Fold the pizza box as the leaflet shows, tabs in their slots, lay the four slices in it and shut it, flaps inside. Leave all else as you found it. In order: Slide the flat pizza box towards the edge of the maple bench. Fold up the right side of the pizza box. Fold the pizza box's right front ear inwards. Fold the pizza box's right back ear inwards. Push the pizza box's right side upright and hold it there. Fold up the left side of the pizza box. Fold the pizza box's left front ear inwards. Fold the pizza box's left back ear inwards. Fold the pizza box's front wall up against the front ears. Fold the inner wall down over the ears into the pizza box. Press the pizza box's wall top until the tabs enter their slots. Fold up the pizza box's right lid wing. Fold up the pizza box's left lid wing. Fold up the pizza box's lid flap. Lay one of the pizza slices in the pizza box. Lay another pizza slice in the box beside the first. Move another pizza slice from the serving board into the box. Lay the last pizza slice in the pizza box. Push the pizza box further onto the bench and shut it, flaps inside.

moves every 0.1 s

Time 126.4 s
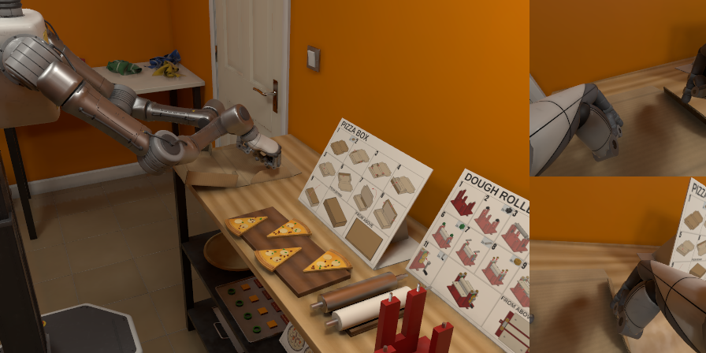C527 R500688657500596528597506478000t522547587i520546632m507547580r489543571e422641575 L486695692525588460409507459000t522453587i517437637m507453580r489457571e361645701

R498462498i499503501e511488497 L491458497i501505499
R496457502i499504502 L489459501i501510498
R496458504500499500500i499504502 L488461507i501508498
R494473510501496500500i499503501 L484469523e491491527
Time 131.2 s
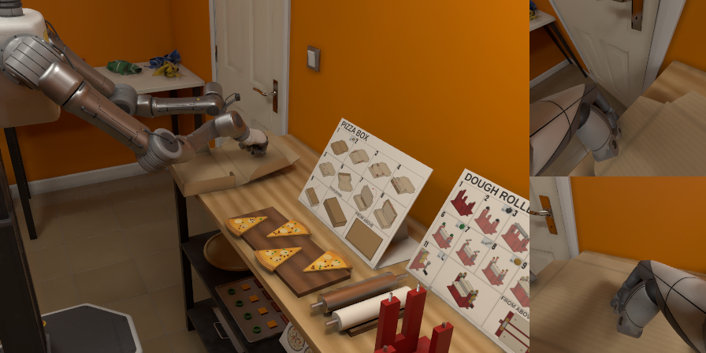C527 R485691689490589545594493534000t522548587i519551634m507547580r489543571e419642581 L467697735535589471502469405000t522452587i518447635m507453580r489457571e363644699

R502524501 L500495498
R501517500 L500495497
R500515499i499503501 L500495497500500500500i501503499
R500517499500500500500i499503501 L501494496501501500500
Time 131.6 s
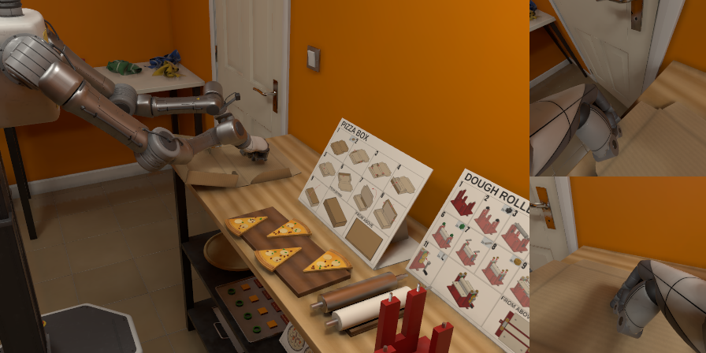C527 R486698689490588546594493534000t522547587i519548633m507547580r489543571e418643584 L467696735534589471502469405000t522452587i518442636m507453580r489457571e364644699

R500513499i499504501 L503490492504506499500i501505498
Ri499506502 L505488488507512499500i501509497
L506490485509515499500i501511496
L507492483509516498500
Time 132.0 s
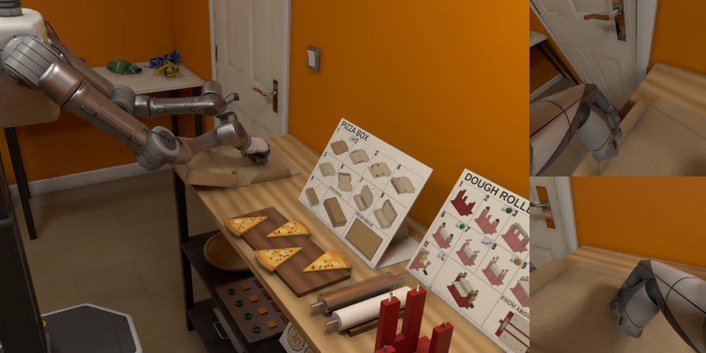C527 R487698690490588546594492534000t522548587i520547632m507547580r489543571e418643585 L468693731531592475486478403000t522452587i517441636m507453580r489457571e362645699

L508496481508517499500i502513496
Ri498507503 L508501481508518500500i502513496
Ri498508503 L508506482507518500500i502513496
Ri498509503 L507509484506518500500i502510497e499499504
